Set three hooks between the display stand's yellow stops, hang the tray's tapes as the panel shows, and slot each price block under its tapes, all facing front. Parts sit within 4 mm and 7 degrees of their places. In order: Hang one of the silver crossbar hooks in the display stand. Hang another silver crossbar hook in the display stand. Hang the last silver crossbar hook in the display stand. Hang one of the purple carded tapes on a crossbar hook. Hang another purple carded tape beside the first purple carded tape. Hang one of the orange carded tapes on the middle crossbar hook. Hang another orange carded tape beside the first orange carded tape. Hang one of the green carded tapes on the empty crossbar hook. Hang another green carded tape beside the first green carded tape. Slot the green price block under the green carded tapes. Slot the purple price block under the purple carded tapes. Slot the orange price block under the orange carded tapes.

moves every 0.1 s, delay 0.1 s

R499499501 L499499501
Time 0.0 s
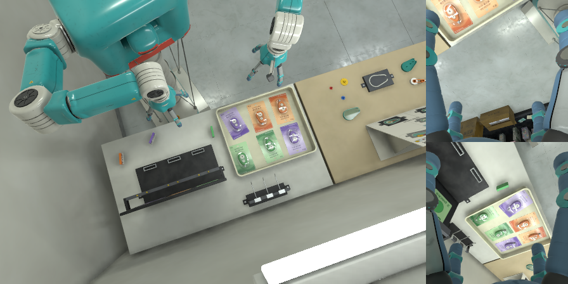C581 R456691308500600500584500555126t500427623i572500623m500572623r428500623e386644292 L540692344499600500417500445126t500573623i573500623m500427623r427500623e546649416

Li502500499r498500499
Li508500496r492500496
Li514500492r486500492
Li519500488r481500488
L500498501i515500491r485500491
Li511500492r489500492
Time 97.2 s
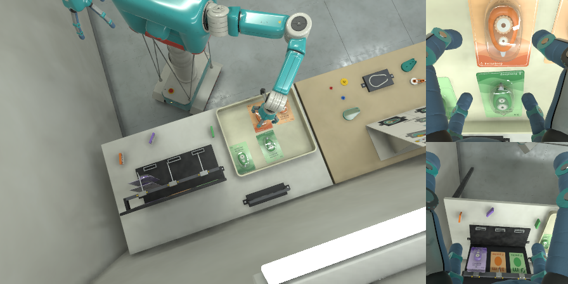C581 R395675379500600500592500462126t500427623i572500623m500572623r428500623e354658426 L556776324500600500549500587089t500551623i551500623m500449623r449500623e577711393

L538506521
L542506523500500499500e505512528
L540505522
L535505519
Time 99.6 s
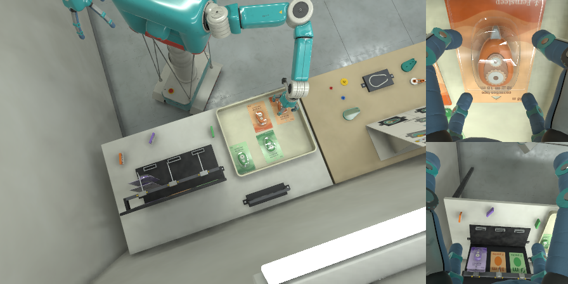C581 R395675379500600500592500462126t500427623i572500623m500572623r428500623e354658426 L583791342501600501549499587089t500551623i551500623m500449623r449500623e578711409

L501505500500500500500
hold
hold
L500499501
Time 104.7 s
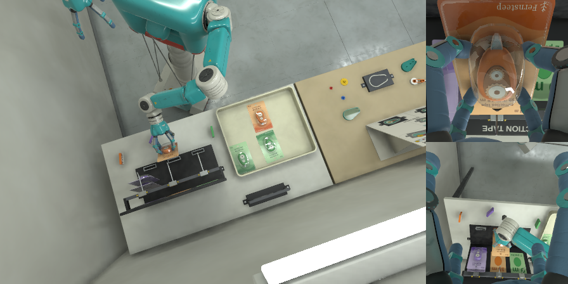C581 R395675379500600500592500462126t500427623i572500623m500572623r428500623e354657426 L443766284527553419556560558061t500537622i538500623m500463623r463500622e493704336

L501493499i482503495m501516496r516503496
L501482497499500499500i482503495m501516496r516503496
L502473495498499498500i482503495m501516496r516503496
L502471494497499498500i482503495m501516496r516503496
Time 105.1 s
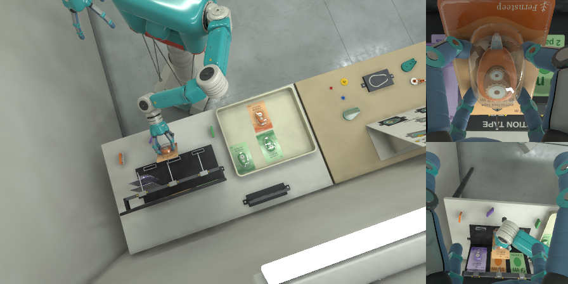C581 R395675379500600500592500462126t500427623i572500623m500572623r428500623e354657426 L444761283528552419556560557061t500537622i538500623m500463623r463500622e494703336

L502474494i482503495m501516496r516503496e502488504
L502479496498500499500i482503495m501516496r516503496e501489504
L502489496498500499500i482503495m501516496r516503496
L502498494497500499500i482503495m501516496r516503496
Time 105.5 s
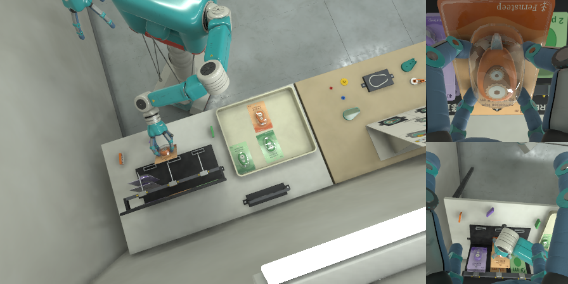C581 R395675379500600500592500462126t500427623i572500623m500572623r428500623e354658426 L444751280529548418557560556061t500537622i538500623m500463623r463500622e495698338

L503504493496500499500i482503495m501516496r516503496
L503504494497500499500i482503495m501516496r516503496
L502503495496500499500i482503495m501516496r516503496
L502504494495500498500i482503495m501516496r516503496
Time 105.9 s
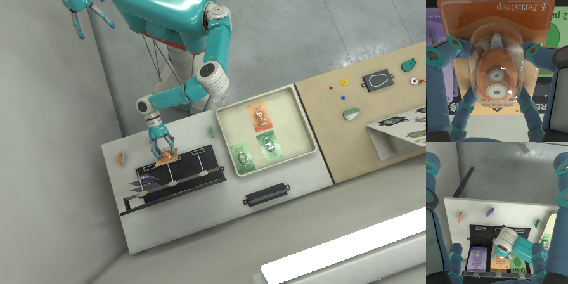C581 R395675379500600500592500462126t500427623i572500623m500572623r428500623e354658426 L445753277530544415558562553061t500537622i538500623m500463623r463500622e494699337

L504507491492500497500i482503495m501516496r516503496
L506509487488500496500i482503495m501516496r516503496
L506508483486500495500i482503495m501516496r516503496
L507506480485500495500i482503495m501516496r516503496
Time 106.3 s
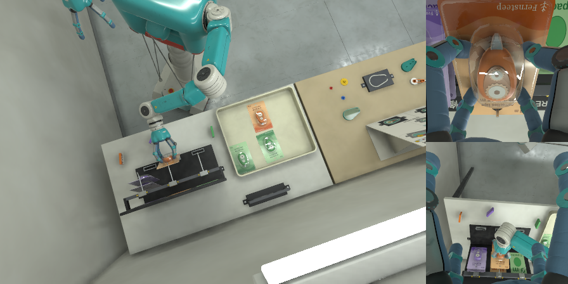C581 R395675379500600500592500462126t500427623i572500623m500572623r428500623e354658426 L447756272532530410562566543061t500537622i538500623m500463623r463500622e492703336

L509505476483500495500i481503495m501516496r516503497
L511505472482500494500i481503495m501516496r515503497e487520498
L511504471481500493500i482503495m501516496r516503496e485524498
L510503472481500494500i482503495m501516496r516503496
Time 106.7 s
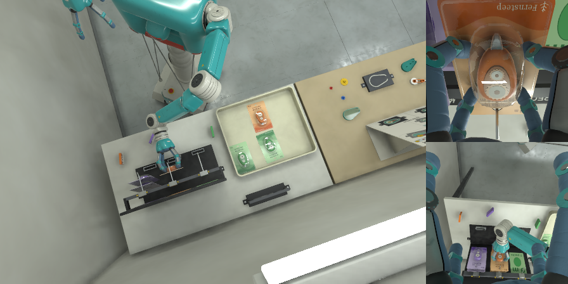C581 R395675379500600500592500462126t500427623i572500623m500572623r428500623e354657426 L451758260533502406568569525061t500537622i538500623m500463623r463500623e487712335

L508503480486500495500i482503495m501515496r515504496
L504501491493500497500i482503495m501515496r515504496
Li482504495m501515496r515504496
Li482504496m501515497r515504497
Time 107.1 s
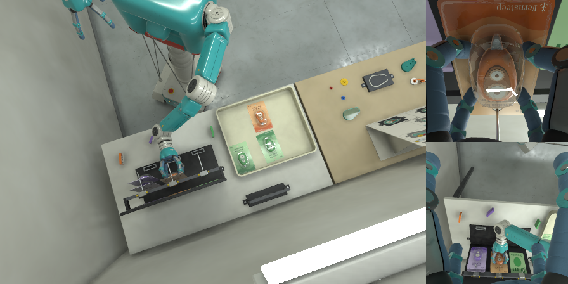C581 R395675379500600500592500462126t500427623i572500623m500572623r428500623e355658426 L454759253533483407572568513061t500537622i538500622m500463623r463500623e483722335

Li482504496m501515497r515504497
Li482504495m501515496r515504496
Li482504495m501515496r515504496
Lt500494499i491502499m500508499r508502499
Lt500499500i500500501m500500501r500500501
Lt500502500i501500500m500498500r499500500
Lt500503500i502500500m500498500r497500500
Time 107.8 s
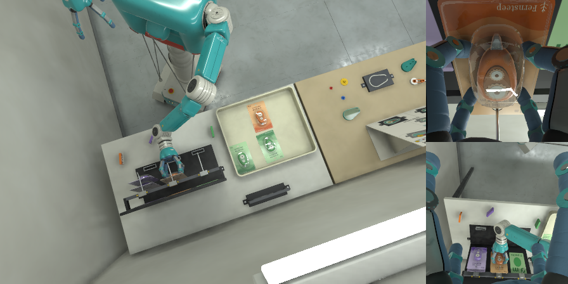C581 R395675379500600500592500462126t500427623i572500623m500572623r428500623e355658426 L454759253533484407572568513062t500538623i539500623m500462623r462500623e483722335

Lt500504499i503500499m500497499r497500499
Lt500508500i508500500m500492500r492500500
Lt500511501i511500500m500489500r489500500
Lt500509501
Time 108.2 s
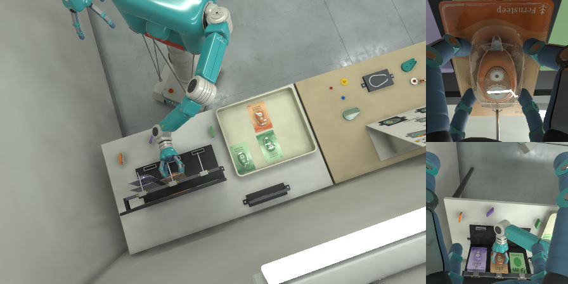C581 R395675379500600500592500462126t500427623i572500623m500572623r428500623e355658426 L454760253533484407572568514071t500543622i542500623m500458623r458500623e483722335

Li506500500
hold
hold
hold
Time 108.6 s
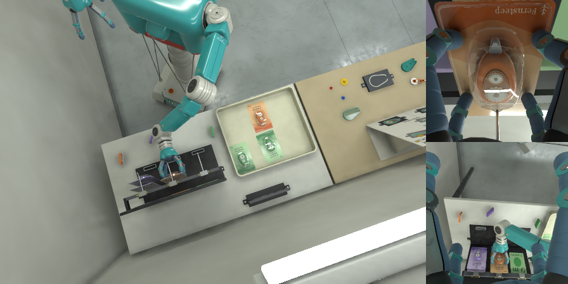C581 R395675379500600500592500462126t500427623i572500623m500572623r428500623e355658426 L454759253533484407572568514088t500551623i551500623m500449623r449500623e483722335

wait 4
L501498501
hold
hold
hold
L500498503
L499498505
L497498509
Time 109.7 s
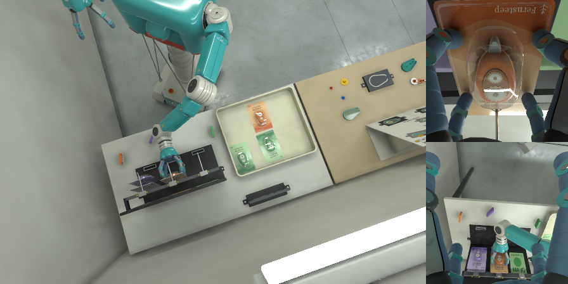C581 R395675379500600500592500462126t500427623i572500623m500572623r428500623e355658426 L454759253533484407572568514089t500551623i551500623m500449623r449500623e483721335

L495499515
L493498523
L492498528
L491499531
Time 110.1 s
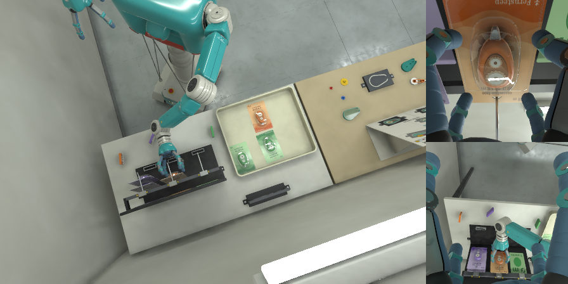C581 R395675379500600500592500462126t500427623i572500623m500572623r428500623e355658426 L452759260533484407572568514089t500551623i551500623m500449623r449500623e483720335

L491499530e495495502
L493499525500500502500e494495502
L497498519501499505500e497496501
L502499513503499509500e506495499
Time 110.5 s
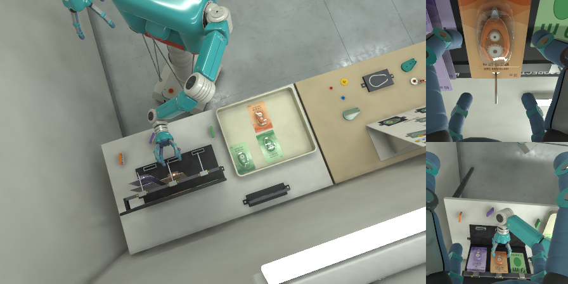C581 R395675379500600500592500462126t500427623i572500623m500572623r428500623e354657426 L448759272533485407571569513089t500551623i551500623m500449623r449500623e482717336

L506499509504498514500
L509499509504497519500
L512499509505496523500
L516500510506494525500
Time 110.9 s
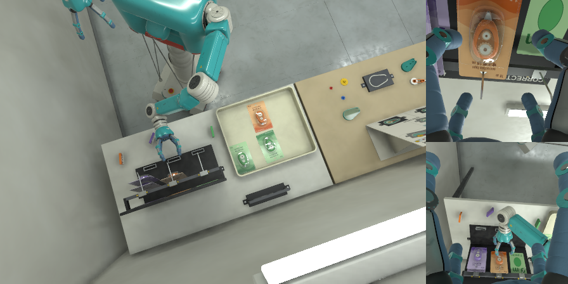C581 R395675379500600500592500462126t500427623i572500623m500572623r428500623e354657426 L450760277537497407555581519089t500551623i551500623m500449623r449500623e486715335

L519501511505492526500e525498497
L523501512504490526500e524499498
L527502514503488525500e528499499
L530503514503486524500e530500500
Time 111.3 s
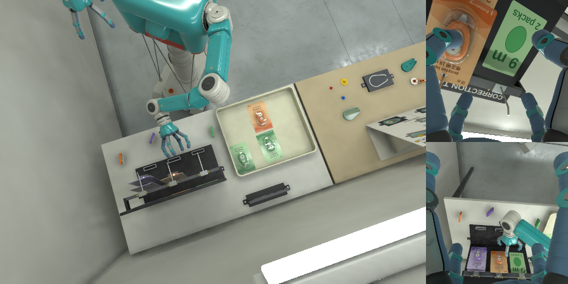C581 R395675379500600500592500462126t500427623i572500623m500572623r428500623e354657426 L458761281545520413517594530089t500551623i551500623m500449623r449500623e498714333

Re499498500 L532502514502485523500e528493502
L535502516501484523500e528484505
L536503516500483523500e531488506
L537505515500482522500
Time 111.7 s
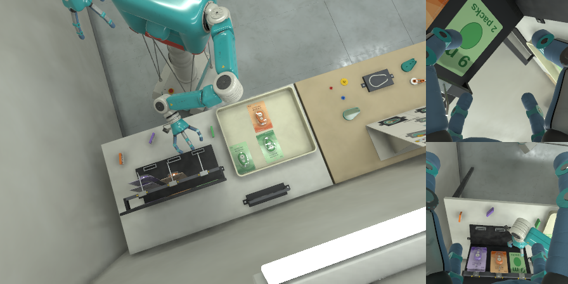C581 R395675379500600500592500462126t500427623i572500623m500572623r428500623e355658426 L473763288552540424476592532089t500551623i551500623m500449623r449500623e510711334

L538504514500482522500
L538504515499481522500
L538503515499481521500
L538503515499482521500
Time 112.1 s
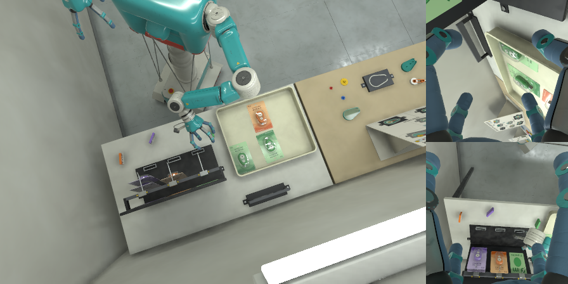C581 R395675379500600500592500462126t500427623i572500623m500572623r428500623e354658426 L489766295554558439439577519089t500551623i551500623m500449623r449500623e528711338

L538504515499481521500
L539504514499481521500
L538503514500481520500
L538503514500481520500
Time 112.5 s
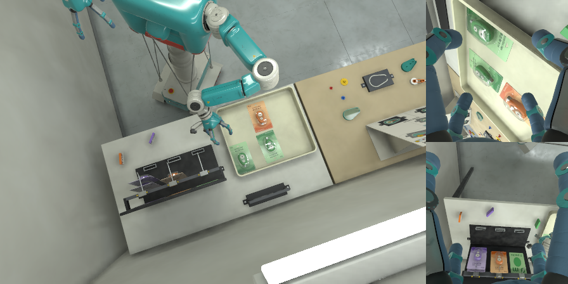C581 R395675379500600500592500462126t500427623i572500623m500572623r428500623e354658426 L506769302549574453416553497089t500551623i551500623m500449623r449500623e547710349

L537504514501481520500
L532503513501483518500
L527503511502486515500
L525503510502487513500e519500527
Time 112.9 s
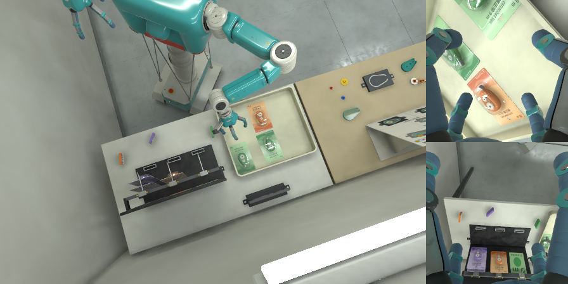C581 R395675379500600500592500462126t500427623i572500623m500572623r428500623e354658426 L521771308536587466408527471089t500551623i551500623m500449623r449500623e562708364

L526503509503486513500e517500526
L527503510503486513500e513494526
L528503511504484514500e509487527
L532505514506481515500
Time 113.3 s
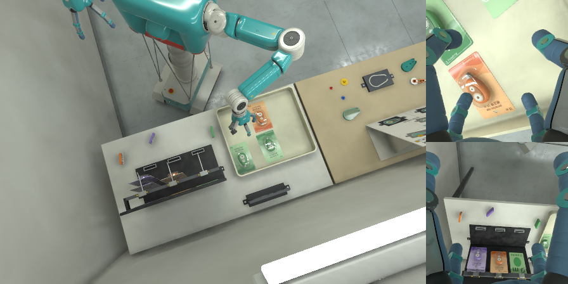C581 R396675379500600500592500462126t500427623i572500623m500572623r428500623e354658426 L532774312524594476412510453089t500551623i551500623m500449623r449500623e569706376

L535506516507479515500
L536507517507478513500
L533508516507479510500
L529508515507481508500
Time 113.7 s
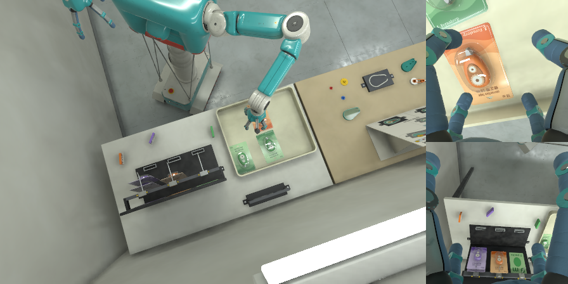C581 R395675379500600500592500462126t500427623i572500623m500572623r428500623e354658426 L546777320508599491431499428089t500551623i551500623m500449623r449500623e571699387

L523506513505485505500
L518504510503488502500
L511502507502492501500
L505500503
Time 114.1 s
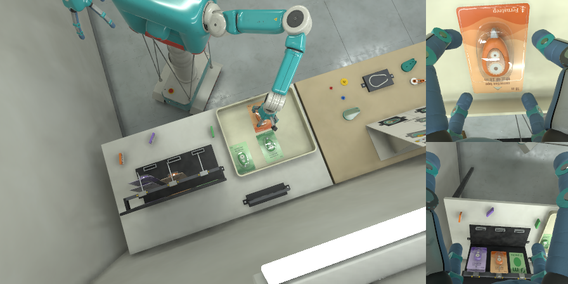C581 R395675379500600500592500462126t500427623i572500623m500572623r428500623e354658426 L557780325501600499451500413089t500551623i551500623m500449623r449500623e571697391

hold
hold
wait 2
L499499500
hold
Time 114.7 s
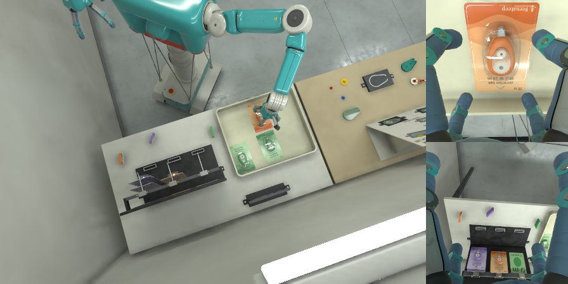C581 R395675379500600500592500462126t500427623i572500623m500572623r428500623e354658426 L558780326500600500453500412089t500551623i551500623m500449623r449500623e571697391

hold
L500499500
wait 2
L497509506
L493519510501499501500
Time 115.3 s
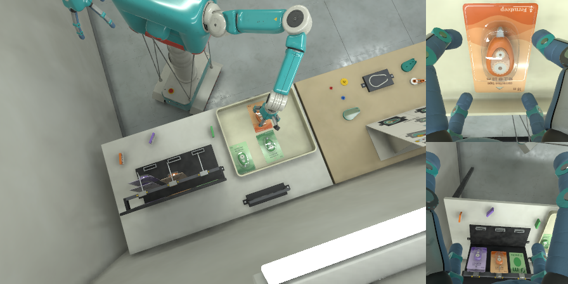C581 R395675379500600500592500462126t500427623i572500623m500572623r428500623e354658426 L557781326500600500453500412089t500551623i551500623m500449623r449500623e571697391

L495524508
L498526503e496501487
L499522501e494499486
L500516501e495500489
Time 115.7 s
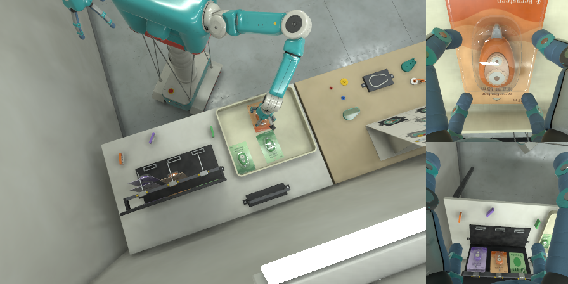C581 R395675379500600500592500462126t500427623i572500623m500572623r428500623e354658426 L556792329500600501454501411089t500551623i551500623m500449623r449500623e571698388

L500507500e498501494
Le499500498
hold
hold
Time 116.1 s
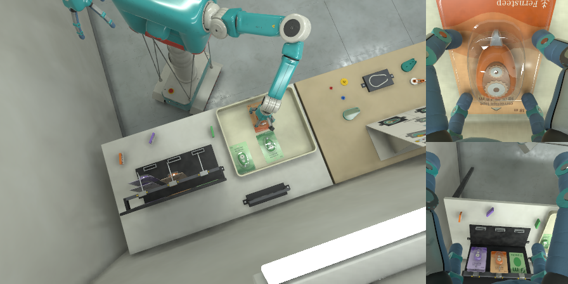C581 R395675379500600500592500462126t500427623i572500623m500572623r428500623e354658426 L556795329500600501454501411089t500551623i551500623m500449623r449500623e569698385

hold
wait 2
L501499501
hold
hold
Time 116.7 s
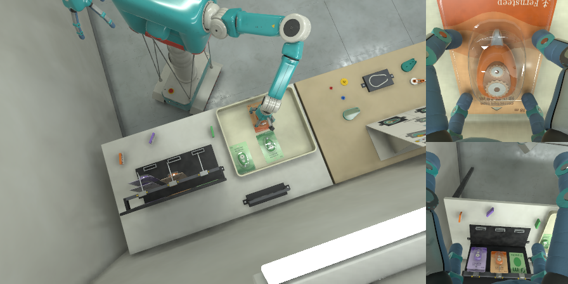C581 R395675379500600500592500462126t500427623i572500623m500572623r428500623e354658426 L556795329500600501454501411089t500551623i551500623m500449623r449500623e569698385

Lt500497500i497500500m500503500r503500500
Lt500488500i489500500m500511500r511500500
Lt500488500i488500500m500512500r512500500
Lt500490500i488500500m500511500r512500500
Lt500496500i495500500m500505500r505500500
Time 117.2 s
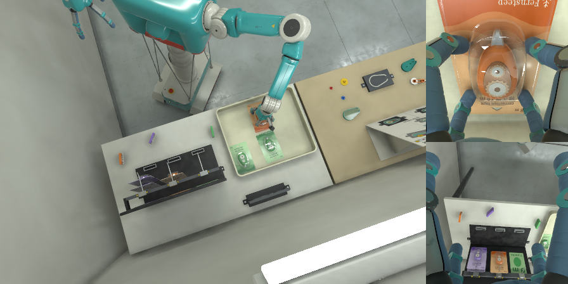C581 R395675379500600500592500462126t500427623i572500623m500572623r428500623e354658426 L556795329500600501454501411069t500541623i542500623m500458623r458500623e569698385

Lt500499500
Lt500493498i491500498m500509498r508500498
Lt500488497i483500496m500517496r516500496
Lt500485496i479500494m500520494r520500494
L500497500i480500495m500518495r518500495
L500495500
L500490500t500487497r517500496
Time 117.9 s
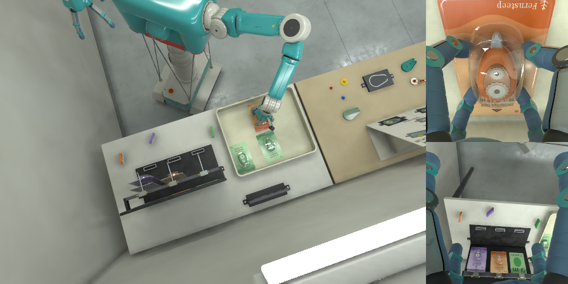C581 R395675379500600500592500462126t500427623i572500623m500572623r428500623e354658426 L556795329499600501454501411061t500538623i538500623m500463622r464500622e569698385

L500483501
L500475501500501500500
L500471501500502500500
L498476500499505499500
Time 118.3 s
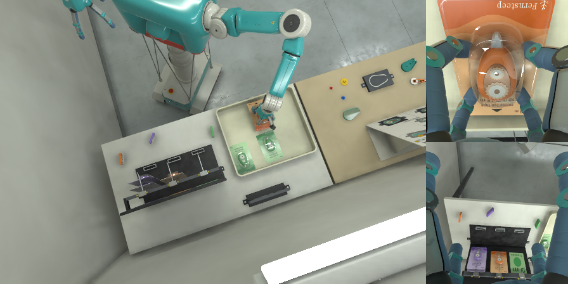C581 R395675379500600500592500462126t500427623i572500623m500572623r428500623e354658426 L556788329500600501454501411061t500538623i538500623m500463622r464500622e568694387

L497485500498509498500
L495490499498515498500
L492491497497520497500
L489492496496524496500
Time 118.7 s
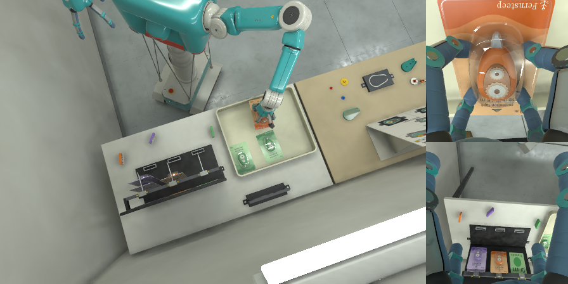C581 R395675379500600500592500462126t500427623i572500623m500572623r428500623e354658426 L554781328502600499441500419061t500538623i538500623m500463622r464500622e567690390

L486492496496526494500
L482492495495528493500
L478492494496528492500
L473492492496527491500
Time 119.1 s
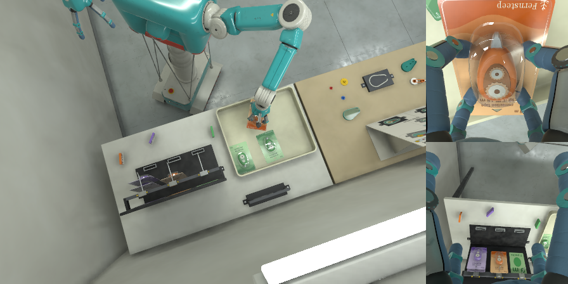C581 R395675379500600500592500462126t500427623i572500623m500572623r428500623e354658426 L548778326508599490415501448061t500538623i538500623m500463622r464500622e567689391

L470492490496527491500t500488497i482501496m500516496r516501496
L467492489497527490500
L464492489498527489500
L462492488498526488500i481501495m500517496r516501496
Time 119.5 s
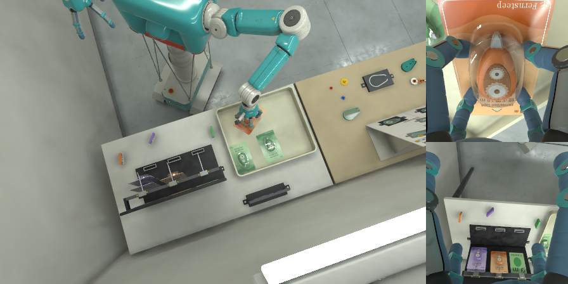C581 R395675379500600500592500462126t500427623i572500623m500572623r428500623e354658426 L536775321516597480402513487061t500538623i538500623m500463622r464500622e568695385

L461493488498526488500
L461494488498526487500e490550459
L460493488498525486500
L458492487498525486500i481501495r516501496
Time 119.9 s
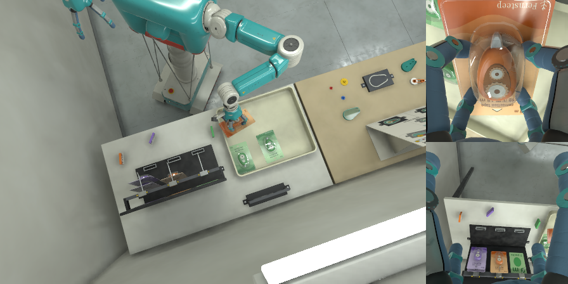C581 R396675379500600500592500462126t500427623i572500623m500572623r428500623e354658426 L519772315523593470409531526061t500538623i538500623m500463623r464500622e568717369

L458493487499525486500i481501495r516501496
L459494487499525486500i481501495r516501496e466513466
L458494487499525485500i481501495r516501496e464498469
L458493487498525484500i481501495r516501496e462492472
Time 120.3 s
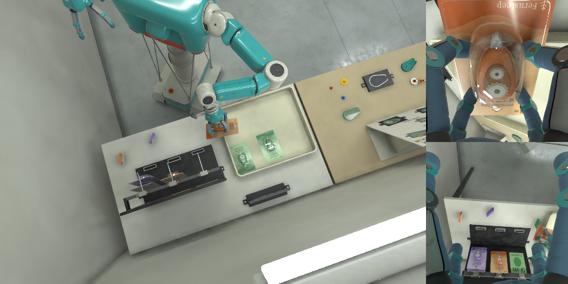C581 R395675379500600500592500462126t500427623i572500623m500572623r428500623e354658426 L500769309528586458434549557061t500538623i538500623m500463623r464500622e554729352

L458493487498525484500i481502495r516501496e463490476
L458494487498524484500i481502495r516502496e463490479
L458495486498523484500i481502495r516502496e460491481
L458495485498523483500i481502495r516502496e461492484
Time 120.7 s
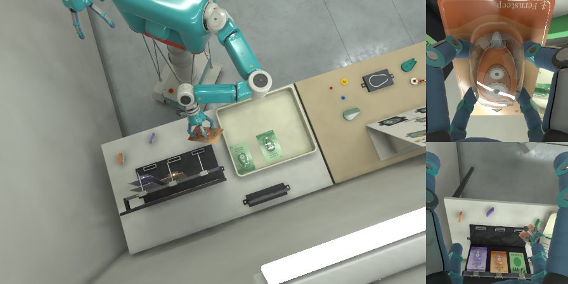C581 R395675379500600500592500462126t500427623i572500623m500572623r428500623e354657426 L481767302530578445474562574061t500538623i538500623m500463623r464500622e537725341

L458495484497523482500i481502495r516502496
L458496483496522481500i481502495r516502496
L458498482496521480500i481502495r516502496
L460499482496518481500i481502495r516502496
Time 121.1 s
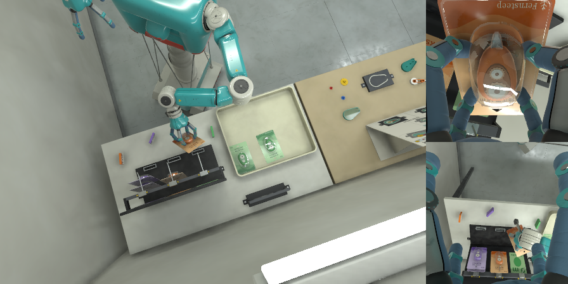C581 R395675379500600500592500462126t500427623i572500623m500572623r428500623e354657426 L463765294529567432518566573061t500538623i538500623m500463623r464500622e519723334

L465500484496515483500i481502495r516502496
L472501487496511487500i481502495r516502496
L478501489497507490500i481502495r516502496
L488500493498504494500i481502495r516502496
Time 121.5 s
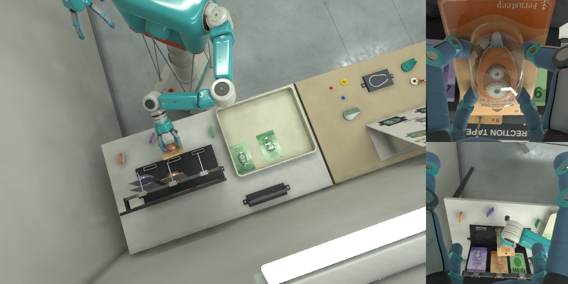C581 R395675379500600500592500462126t500427623i572500623m500572623r428500623e354657426 L447765286528556422550561561061t500538623i538500623m500463623r464500622e503723332

L496499498i481502495r516502496
Li481502495r516502496
Li481502495r516502496
L500497501i481502495r516502496
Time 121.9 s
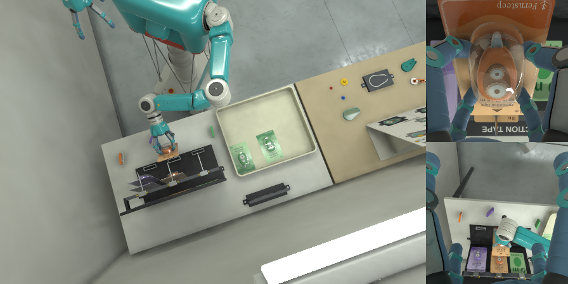C581 R395675379500600500592500462126t500427623i572500623m500572623r428500623e354657426 L443766284528553420556559558061t500538623i538500623m500463623r464500622e499723332

L501489499i481502495r516502496e500493500
L502478496499501500500i481502495r516502496e504485501
L503471495498502500500i481503495r516502496
L503468495498502500500i481503495r516503496
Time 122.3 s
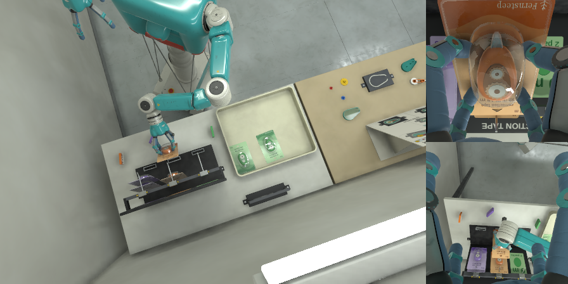C581 R395675379500600500592500462126t500427623i572500623m500572623r428500623e355658426 L444762283528552419556559558061t500538623i538500623m500463623r464500622e500720333

L502475496498501500500i481503495r516503496
L501482496i481503495r516503496
L502491495498500499500i481503495r516503496
L503499494496500499500i481503495r516503496
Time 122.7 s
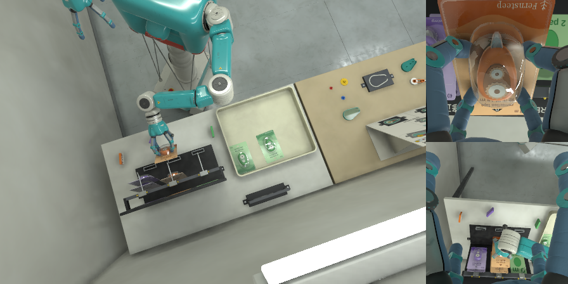C581 R395675379500600500592500462126t500427623i572500623m500572623r428500623e354658426 L444751281526550418557561555061t500538623i538500623m500463623r464500622e502715333

L503504494496500499500i481503495r516503496
L503504494497500499500i481503495m501516496r516503496
L503504494496500499500i481503495m501516496r516503496
L503505493494500498500i481503495m501517496r516503496
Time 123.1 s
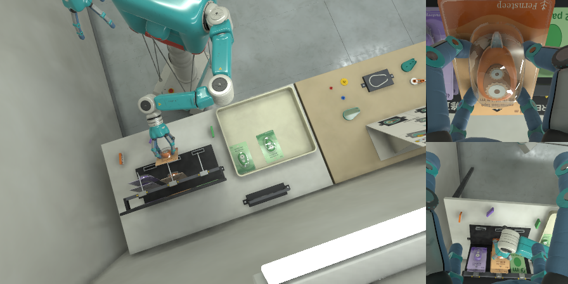C581 R395675379500600500592500462126t500427623i572500623m500572623r428500623e354658426 L446752277527546415558563552061t500538623i538500623m500463623r464500622e502716333

L504507490491500497500i481503495m501517496r516503496
L505509487487500496500i481503495m501517496r516503496
L505508485484500494500i481503495m501516496r516503496
L506507483482500493500i481503495m501516496r516503496
